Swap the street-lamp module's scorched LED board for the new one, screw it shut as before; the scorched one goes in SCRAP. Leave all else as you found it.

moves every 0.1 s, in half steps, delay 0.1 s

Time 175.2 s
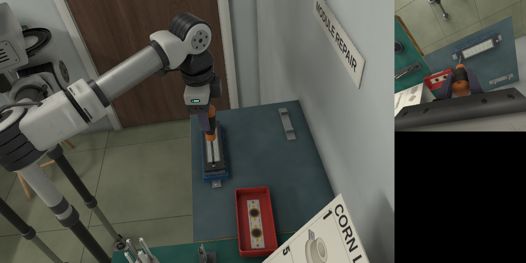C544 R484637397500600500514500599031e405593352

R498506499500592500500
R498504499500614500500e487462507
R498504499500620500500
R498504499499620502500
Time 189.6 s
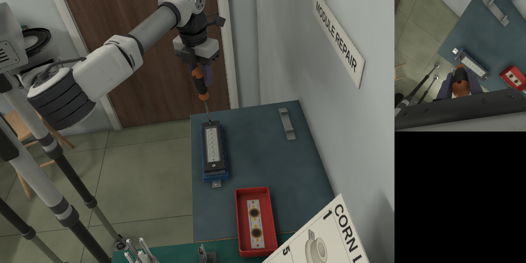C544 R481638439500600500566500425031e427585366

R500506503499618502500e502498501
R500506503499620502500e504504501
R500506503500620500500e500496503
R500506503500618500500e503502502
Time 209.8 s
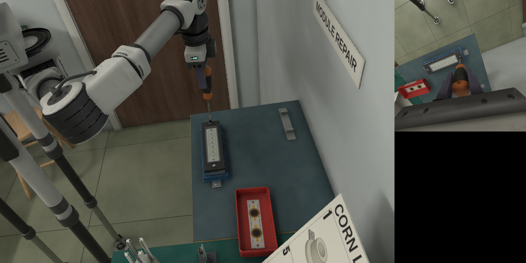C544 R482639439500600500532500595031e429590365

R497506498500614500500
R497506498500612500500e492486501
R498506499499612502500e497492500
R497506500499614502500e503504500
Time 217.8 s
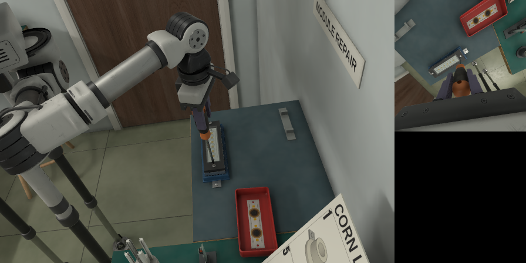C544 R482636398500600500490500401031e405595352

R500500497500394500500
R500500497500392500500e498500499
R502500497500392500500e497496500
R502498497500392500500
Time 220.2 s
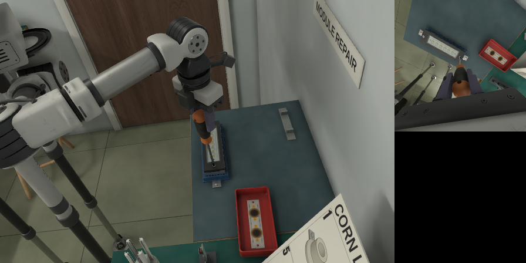C544 R482638397500600500571500430031e403591353

R506470499502492501500
R517444501504494501500
R551456507508480499500
R587488515511464499500
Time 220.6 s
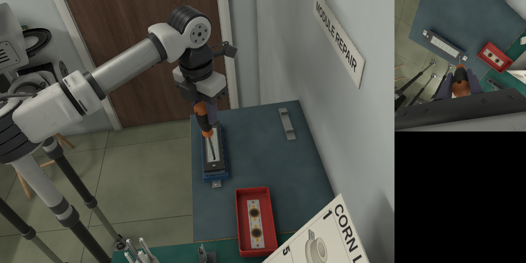C544 R487630398500600503577502437031e408589354

R608508521512458497500
R610512523512458494500
R608512521512458494500
R608514521513456493500
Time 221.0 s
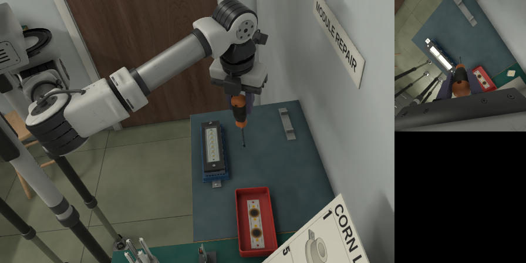C544 R510632402500599513593505464031e428595363

R605524522512458491500
R601534521512460491500
R587556515509464492500
R568574505508472493500
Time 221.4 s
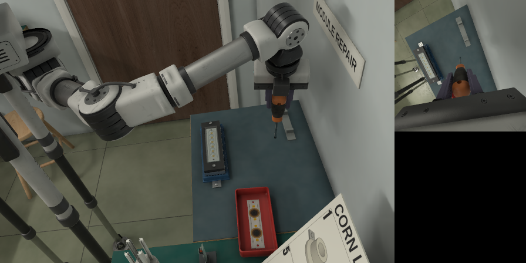C544 R529637407499598521599503490031e441600373

R540572475505484494500
R515558448
R501550434
R499552433
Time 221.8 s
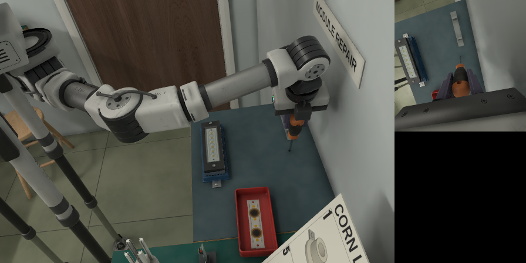C544 R536651398501597525600499500032e447609377

R501564440
R501574447498498503500
R502580456499498502500
R501576457
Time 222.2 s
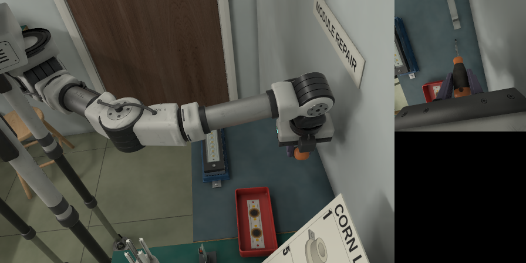C544 R537665386500597525600500501032e446615376

R498570460
R498572468
R499566476
R501554483
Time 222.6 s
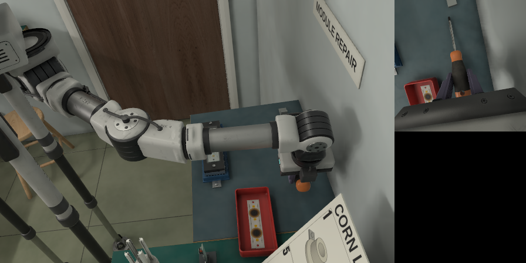C544 R536678379500597525600500501032e446621376

R500538487
R499524492497500500523
R499512494
hold
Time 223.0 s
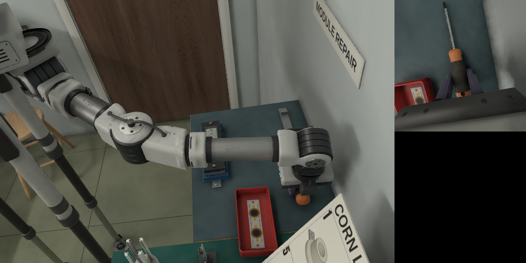C544 R536685377500597525600500501032e447625377

hold
hold
R500500500
hold
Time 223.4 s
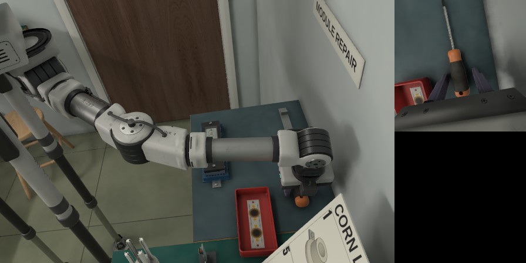C544 R536685377500597524600500501055e447625377

hold
hold
R500492500
R500480500
R501466498
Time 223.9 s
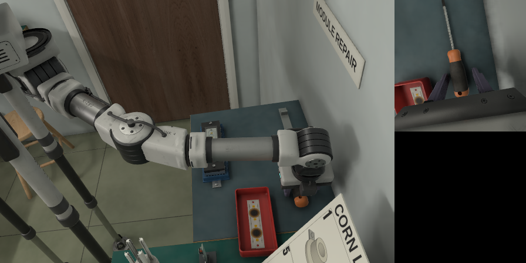C544 R536685377500597524600500501055e447625377

R499458502500504500500
R487456510498520496500
R471460518496536492500
R460462522495548491500
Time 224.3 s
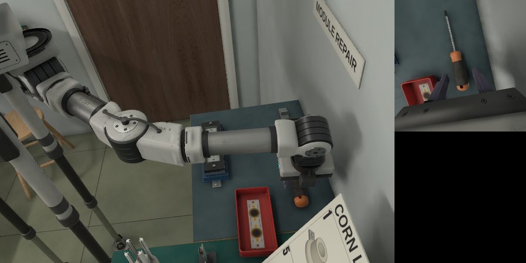C544 R535676378504597522600498491055e439620369

R455462528496560486500
R450462532498570483500
R447460532502574478500
R448458533506574477500
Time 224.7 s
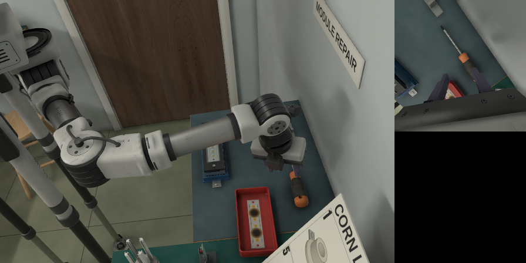C544 R524668384523596513584487448055e420616355

R448458533511574476500
R448458533515574474500
R447458532519572472500
R447458532523568470500e435512482
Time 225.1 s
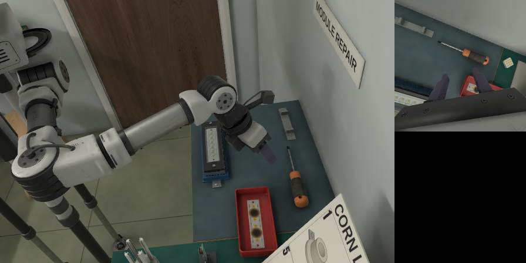C544 R514660389543590503548480414055e407613350

R451458530525562469500
R456462527525556471500
R466470521523544477500
R475480516516530482500
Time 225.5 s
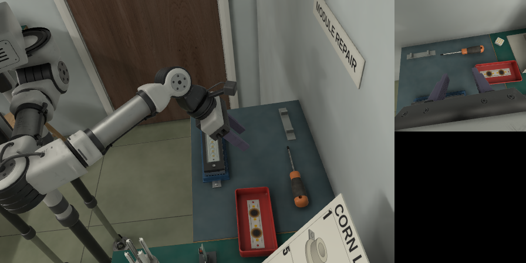C544 R502650396563578493497494400055e393618346

R488490509510516490500
hold
R500500500
hold
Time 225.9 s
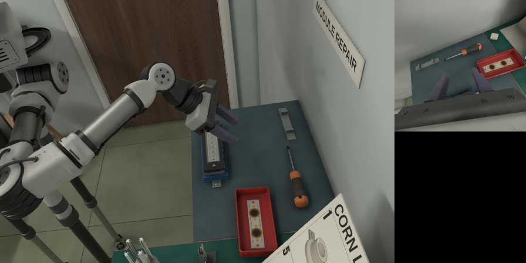C544 R500648398567574491486500401055e391620346

hold
hold
hold
hold
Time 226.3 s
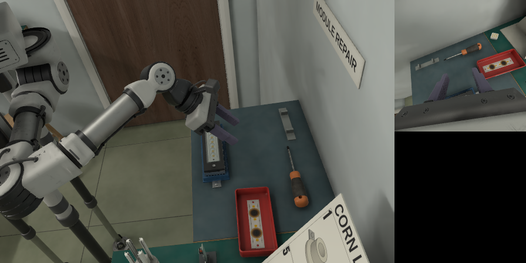C544 R500649398566574491486500401055e391619346

hold
hold
hold
hold
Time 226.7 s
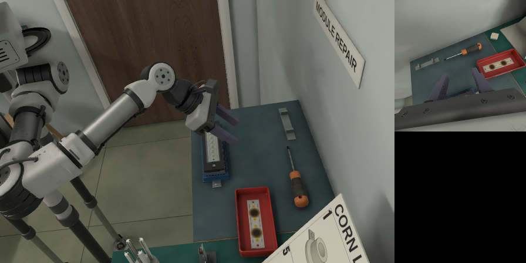C544 R500649398566574491486500401055e391619346

done
